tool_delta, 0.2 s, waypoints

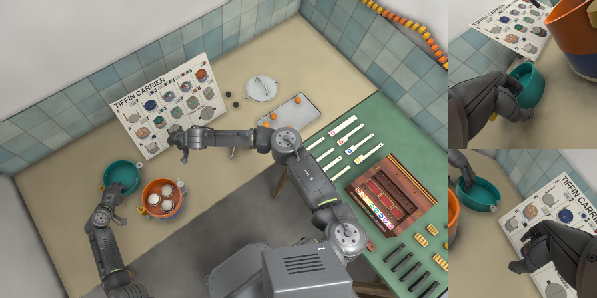R -180 1094 444, 0 100 0, -86 0 51, 30, tips 13 10 105, 13 69 106, 5 37 63, -8 34 55, -17 33 50. L -412 1201 285, 2 97 26, -7 26 -96, 32, tips 12 -17 104, 18 -62 105, 3 -62 105, -10 -62 102, -23 -63 92. Base. Camera 2026, 0 93 37, 100 0 0

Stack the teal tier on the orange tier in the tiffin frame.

R500500500500500500499t500500500i500502499m500500499r500500499l499500499 L500500500499501500480t500492500i500511500m500511500r500509500l500510499 B500501499
